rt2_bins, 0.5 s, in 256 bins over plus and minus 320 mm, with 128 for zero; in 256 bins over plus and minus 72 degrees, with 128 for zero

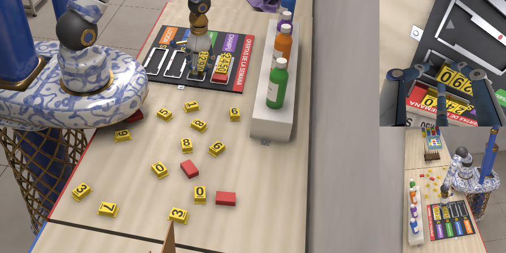R 339 299 36, 0 0 -100, 1 100 0, 47, tips 0 -39 147, 27 11 150, -25 11 149. Base. Camera 601 -959 945, -17 71 -68, 97 22 0

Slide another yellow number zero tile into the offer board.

0 130 124 137 128 128 123 150 128 125 128 132 130 128 124 130 128 128 128 128
